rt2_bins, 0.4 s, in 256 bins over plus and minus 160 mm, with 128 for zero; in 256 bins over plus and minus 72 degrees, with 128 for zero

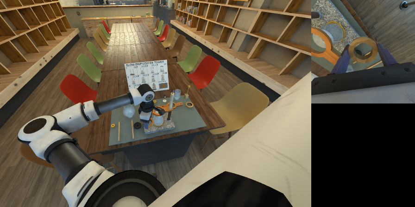R 575 -200 925, 0 0 -100, -71 70 0, 69. Base. Head -32 46. Camera 238 -42 1464, 59 -37 -72, -53 -85 0

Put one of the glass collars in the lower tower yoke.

0 144 70 143 128 128 128 117 128 128 128 128 128
